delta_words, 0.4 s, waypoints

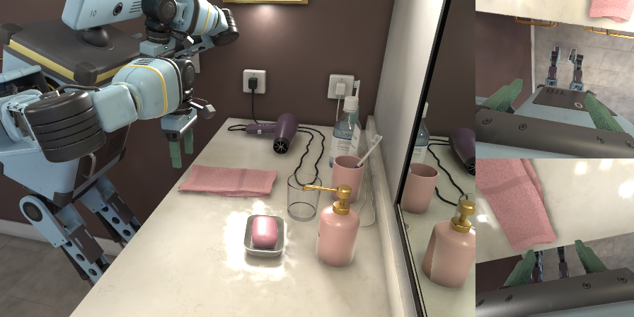R -143 408 797, 0 100 0, -25 0 -97, 70. L -240 276 1022, -16 98 11, -36 5 -93, 110. Camera 522, 0 46 89, 100 1 0

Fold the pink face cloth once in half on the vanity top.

done
